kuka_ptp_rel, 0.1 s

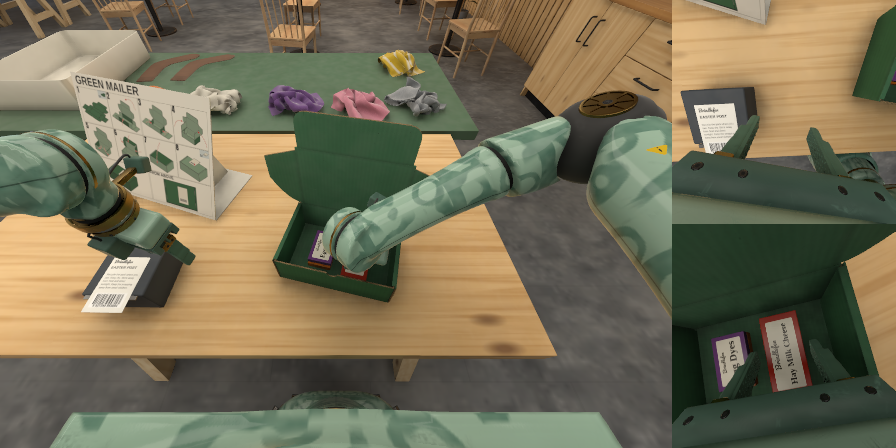R joints 101 12 -118 116 84 -96 156, 439 -52 56, 43 -12 -89, -25 -97 1, 69. L joints 105 75 -101 136 111 -98 75, 381 299 152, 12 0 -99, -29 -96 -4, 67. Torso joints 282. Base. Head 0 53. Camera 163 0 528, 60 0 -80, 0 -100 0

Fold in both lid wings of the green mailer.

R: PTP_REL {A1 2.93, A2 1.98, A3 1.24, A4 2.77, A5 3.01, A6 -0.40, A7 -1.35}
L: PTP_REL {A1 0.00, A2 -0.09, A3 -0.01, A4 -0.05, A5 0.02, A6 -0.01, A7 0.04}
